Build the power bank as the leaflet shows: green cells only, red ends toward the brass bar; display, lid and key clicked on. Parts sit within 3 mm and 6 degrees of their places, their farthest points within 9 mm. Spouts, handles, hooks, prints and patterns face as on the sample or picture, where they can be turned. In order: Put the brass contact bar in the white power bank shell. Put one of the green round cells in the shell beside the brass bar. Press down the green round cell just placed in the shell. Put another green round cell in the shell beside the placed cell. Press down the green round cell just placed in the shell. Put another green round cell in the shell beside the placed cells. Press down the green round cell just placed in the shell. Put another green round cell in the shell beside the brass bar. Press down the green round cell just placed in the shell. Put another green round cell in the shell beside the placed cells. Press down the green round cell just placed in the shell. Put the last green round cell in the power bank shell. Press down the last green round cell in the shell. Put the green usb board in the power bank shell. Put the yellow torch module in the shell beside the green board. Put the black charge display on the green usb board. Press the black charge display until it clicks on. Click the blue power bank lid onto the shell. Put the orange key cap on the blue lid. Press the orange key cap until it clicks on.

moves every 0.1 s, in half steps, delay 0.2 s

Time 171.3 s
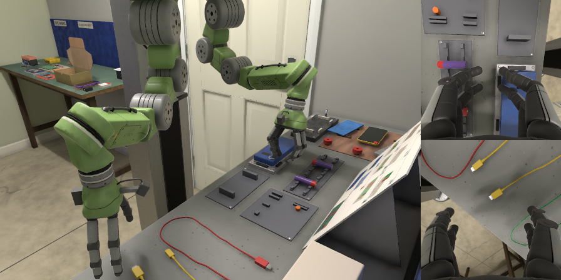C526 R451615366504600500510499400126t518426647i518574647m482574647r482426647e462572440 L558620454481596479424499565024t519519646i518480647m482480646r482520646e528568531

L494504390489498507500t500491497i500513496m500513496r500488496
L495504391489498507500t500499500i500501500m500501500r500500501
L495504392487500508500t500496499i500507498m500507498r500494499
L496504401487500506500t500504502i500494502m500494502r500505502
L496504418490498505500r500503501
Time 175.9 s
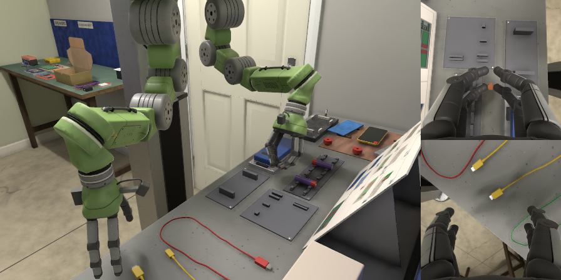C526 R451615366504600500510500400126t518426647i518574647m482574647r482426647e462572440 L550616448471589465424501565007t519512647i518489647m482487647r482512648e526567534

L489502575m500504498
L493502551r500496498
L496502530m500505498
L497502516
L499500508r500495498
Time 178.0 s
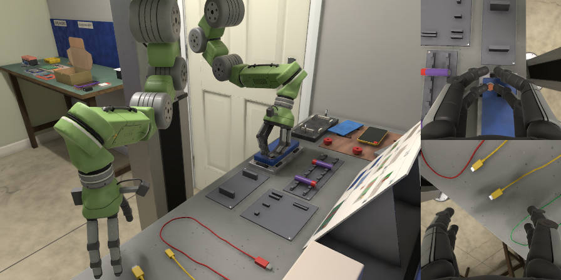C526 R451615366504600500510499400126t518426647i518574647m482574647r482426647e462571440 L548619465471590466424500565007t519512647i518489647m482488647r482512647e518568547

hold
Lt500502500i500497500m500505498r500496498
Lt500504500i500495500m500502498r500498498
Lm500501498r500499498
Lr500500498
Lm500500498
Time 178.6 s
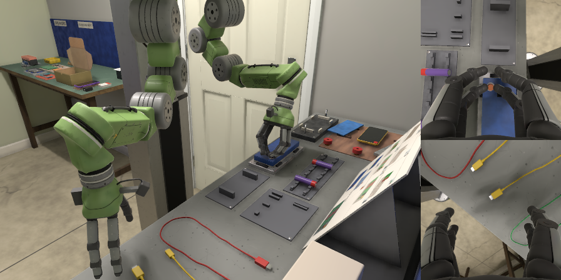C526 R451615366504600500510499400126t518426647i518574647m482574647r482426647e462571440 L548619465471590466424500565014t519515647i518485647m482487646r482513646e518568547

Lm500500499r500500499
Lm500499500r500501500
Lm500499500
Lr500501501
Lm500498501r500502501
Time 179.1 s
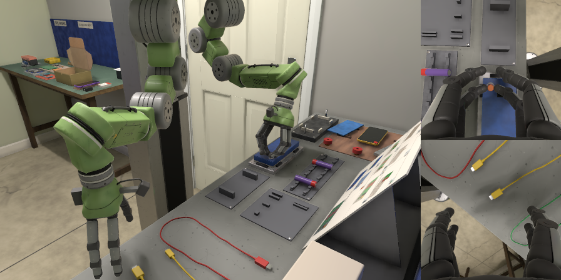C526 R451615366504600500510500400126t518426647i518574647m482574647r482426647e462571440 L548619465471590466424500565016t519516647i518484647m482486645r482514645e518568547

Lr500502501
hold
hold
L501490503
L499482502
L496482505
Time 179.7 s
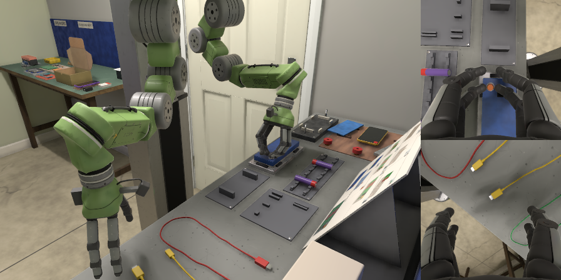C526 R451615366504600500510500400126t518426647i518574647m482574647r482426647e462571440 L548619465471590466424500565016t519516647i518484647m482484646r482516646e518568547

L493488508
L490492511
L485496514
L488500511
L494504506
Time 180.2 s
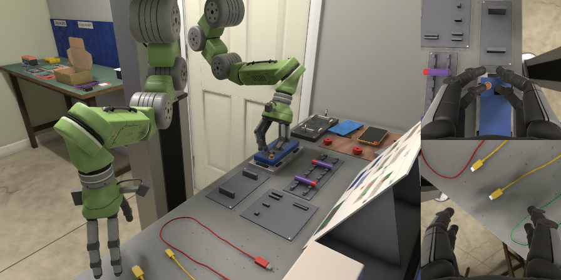C526 R451615366504600500510500400126t518426647i518574647m482574647r482426647e462571440 L546616467471590466424500565016t519516647i518484647m482484646r482516646e517567549

L497508503
L499512502
L501514503
L501514504
L500516506m500498502
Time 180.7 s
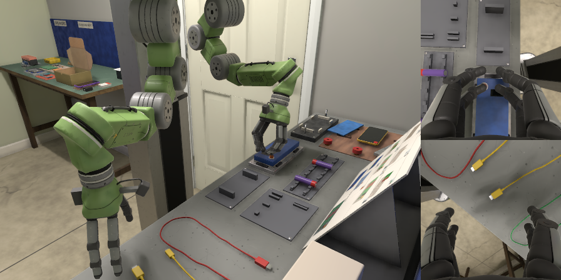C526 R451615366504600500510499400126t518426647i518574647m482574647r482426647e462571440 L545618467471589466424501565016t519516647i518484647m482486645r482516646e516567550

L500518506m500496503
L499518508
Lm500494504
Lm500493504
hold
L497520508m500492505
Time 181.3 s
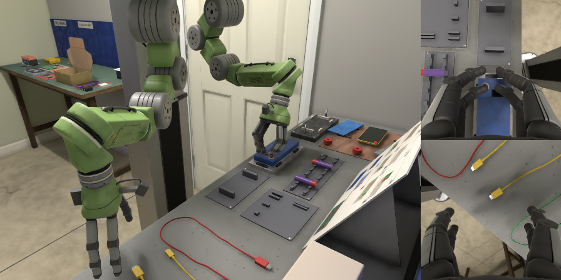C526 R451615366504600500510499400126t518426647i518574647m482574647r482426647e462571440 L545618467472589465424502565016t519516647i518484647m482487644r482516646e516568550

L497522508m500491505
L497526509m500490506
Re500498500 L497530509m500489506e499520502
Re500496500 L497532509m500488506e500524500
L496532511m500486507
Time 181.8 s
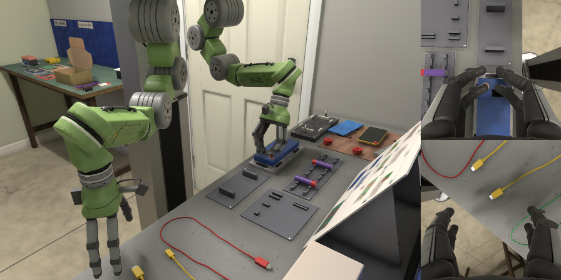C526 R451615367504600500510499400126t518426647i518574647m482574647r482426647e462571440 L545618467473589464424503565016t519516647i518484647m482488644r482516646e516569550

L496532511504500506500m500485507
Lm500484508
Lm500483508
Lt500503500i500498500m500479508r500503501
L497524509t500508500i500492500m500471507r500508501
L497512509t500514500i500487500m500463505r500514501
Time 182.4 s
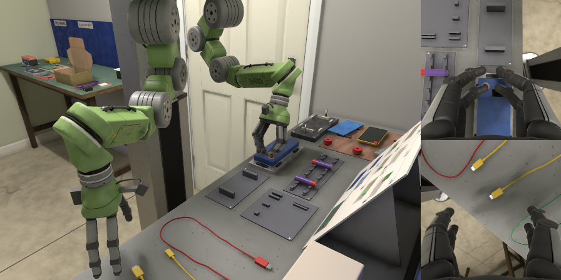C526 R451615367504600500510499400126t518426647i518574647m482574647r482426647e462571440 L545618467473590464424503565017t519516647i518483647m482488645r482516646e516570550

L498492506t500517500i500483500m500454502r500517500
L501472504t500518500i500481500m500447498r500519500
L497458508t500518500i500481500m500468495r500519500
L493452519t500518499i500480499m500494497r500519499
R499498504 L488448536t500518499i500481499m500503500r500519499
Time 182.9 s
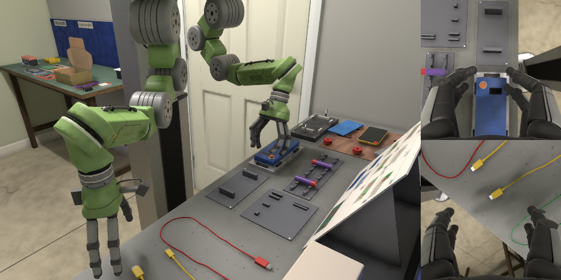C526 R451615366503600500510500400126t518426647i518574647m482574647r482426647e462571440 L545613468471590466424500565062t519540647i518462647m482438646r482539647e516568550

L482444547m500505501r500514499
L481446548i500492500
L485454543
L491466533
L493480521
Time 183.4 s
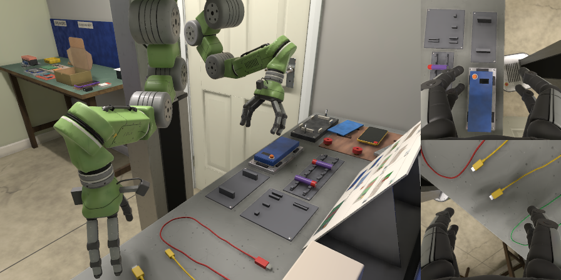C526 R451615367504600500510499400126t518426647i518574647m482574647r482426647e462570440 L541599479472589465424501565099t519557646i518443646m482441646r482557646e511567556

L496490511
hold
hold
hold
hold
hold
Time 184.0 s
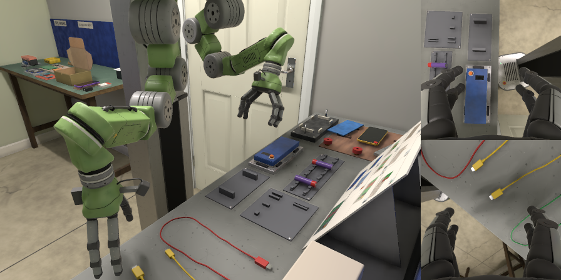C526 R451615367504600500510499400126t518426647i518574647m482574647r482426647e462571440 L540596482471590466424500565099t519557646i518442647m482441646r482558646e510567557

hold
L501502503
hold
hold
hold
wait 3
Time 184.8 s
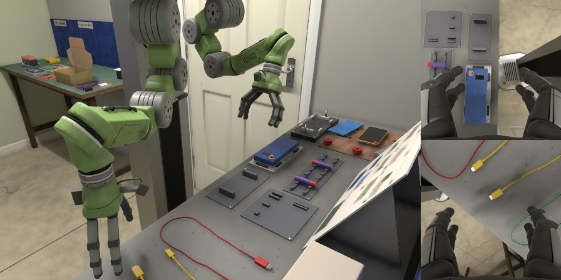C526 R451615367504600500510499400126t518426647i518574647m482574647r482426647e462571440 L540596482471590466424500565099t519557646i518442647m482441646r482558646e510567557

hold
hold
hold
hold
hold
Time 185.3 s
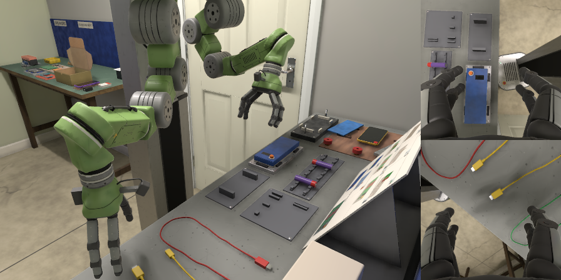C526 R451615367504600500510499400126t518426647i518574647m482574647r482426647e462571440 L540596482471590466424500565099t519557646i518442647m482441646r482558646e510567557

done
